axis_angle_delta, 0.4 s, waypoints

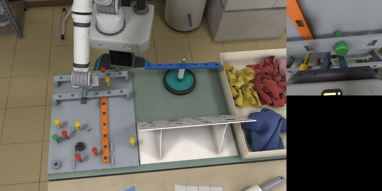R 461 -26 42, -42 -10 -90, 23 -97 0, 25. Camera 1157 313 1208, -50 -6 -87, -13 99 1

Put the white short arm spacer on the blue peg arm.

position: 0.6 8.0 8.1; rotation: -0.36 -0.82 0.45 0.2; gripper: 0.1
